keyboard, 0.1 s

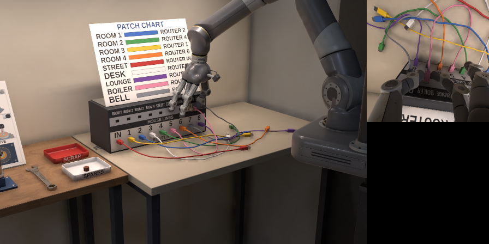R 44 472 1754, -8 99 11, -72 2 -69, 14, tips 0 -20 176, 30 95 176, 0 17 178, -30 95 176. Base. Camera 604, 0 29 96, 100 0 0

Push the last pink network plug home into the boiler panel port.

> d3 f2 s5 e1 j1 z2
